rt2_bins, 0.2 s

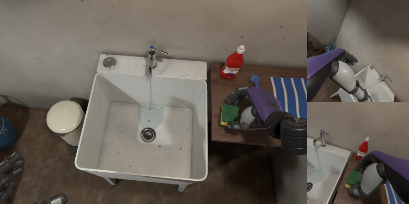R 535 -707 394, 28 15 -95, 59 -80 5, 76, tips 26 29 218, 42 131 220, 11 131 220, -17 71 113, -37 68 102. L 718 -8 658, 15 -89 -44, -94 -26 22, 168, tips 26 18 216, 37 -182 218, 7 -183 219, -22 -184 213, -49 -181 180. Camera 443 -199 1319, 34 -27 -90, -64 -77 -1

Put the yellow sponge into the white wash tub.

0 128 128 128 128 128 128 163 128 128 128 128 128 128 128 128 128 128 128 128 128 128 128 128 128 128 128 128 128 0 128 128 128 128 128 128 128 128 128 128 128 128 128 128 128
